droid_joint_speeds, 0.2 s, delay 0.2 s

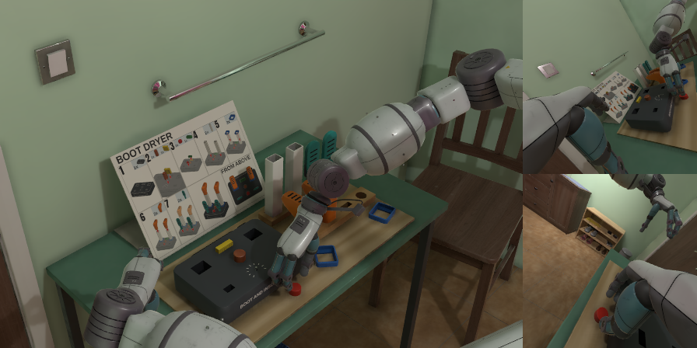R joints 80 40 -100 87 98 -31 -35, 683 -77 65, 3 4 -100, 34 94 4, 43, tips 22 26 153, 30 90 155, 6 90 155. L joints 59 29 -27 54 96 -69 -72, 867 247 213, 18 -38 -91, -38 82 -42, 119, tips 22 14 152, 30 -130 154, 6 -130 154. Torso joints 553. Base. Camera 271 1013 1183, 34 -74 -58, -91 -42 0

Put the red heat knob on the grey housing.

[-0.09, -0.02, 0.02, -0.07, 0.01, 0.03, -0.09, 0.63, 0.000, 0.000, 0.000, 0.000, 0.000, 0.000, 0.000, 0.000, 0.000, 0.00, 0.00, 0.00, 0.00, 0.00, 0.00, 0.00, 0.00, 0.000, 0.000, 0.000, 0.000, 0.000, 0.000, 0.000, 0.000, 0.000, 0.000, 0.000, 0.000, 0.00]
